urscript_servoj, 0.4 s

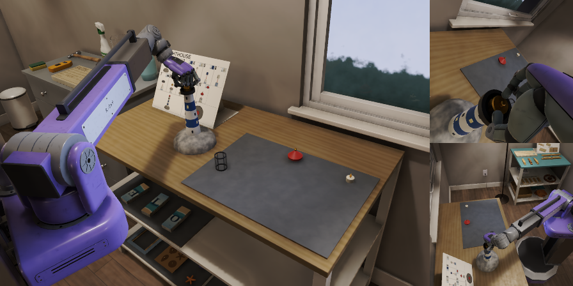R joints -43 97 165 -37 -101 93, 594 354 1049, 0 0 -100, 56 -83 0, 7, tips 18 27 106, 18 66 105, 7 33 70, -8 28 64, -18 31 56. Torso joints 676. Camera 23 -703 1565, 45 71 -54, 81 -58 -9
servoj([-0.7491, 1.6863, 0.165, -0.6522, -1.7543, 1.6208])
rq_move(236)
set_thumb([0.018, 0.027, 0.106])
set_index([0.018, 0.066, 0.105])
set_middle([0.007, 0.033, 0.070])
set_ring([-0.008, 0.028, 0.064])
set_little([-0.018, 0.031, 0.056])
set_torso([0.676])

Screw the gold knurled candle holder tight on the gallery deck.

servoj([-0.6943, 1.6984, 0.088, -0.5193, -1.3042, 0.9538])
rq_move(204)
set_thumb([0.016, 0.020, 0.106])
set_index([0.016, 0.075, 0.105])
set_middle([0.007, 0.034, 0.078])
set_ring([-0.008, 0.029, 0.070])
set_little([-0.017, 0.031, 0.064])
